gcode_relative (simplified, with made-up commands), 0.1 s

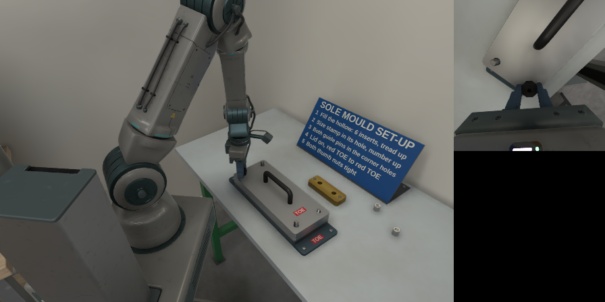R 370 -174 73, 0 0 -100, -100 5 0, 30. Base. Camera -366 -315 711, 78 20 -59, 18 -98 -9

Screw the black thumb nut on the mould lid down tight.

G91 G1 X-0.1 Y-0.1 Z-0.3 A0.0 B0.0 C-0.3 S41.5
